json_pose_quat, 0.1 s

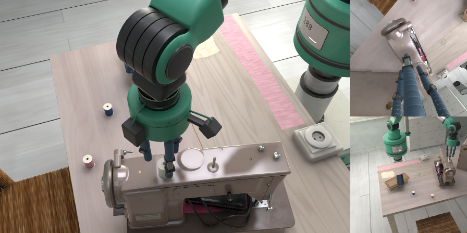R 842 441 354, 0 0 -100, 0 -100 0, 50. Camera 925 774 965, -18 -56 -81, -95 32 -1
{"arm": {"position": [0.842, 0.441, 0.354], "rotation": [0.000, 1.000, 0.001, 0.001], "gripper": 0.050}}

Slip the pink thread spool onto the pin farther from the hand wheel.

{"arm": {"position": [0.845, 0.413, 0.383], "gripper": 0.056}}
